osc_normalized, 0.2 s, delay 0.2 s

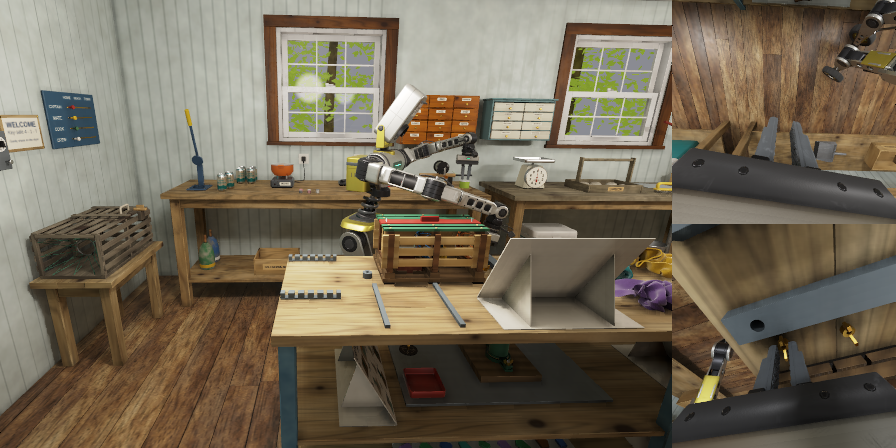R 529 -117 846, -24 -11 -97, 44 -90 0, 14. L 360 430 1092, 0 0 -100, -94 -33 0, 19. Base. Camera 663 -1672 1403, -45 85 -28, 88 47 1

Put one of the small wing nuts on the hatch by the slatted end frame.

[-0.002, 0.000, -0.003, 0.000, 0.000, 0.000, 1.00, 0.000, 0.000, 0.000, 0.000, 0.000, 0.000, 0.66, 0.000, 0.000, 0.000]
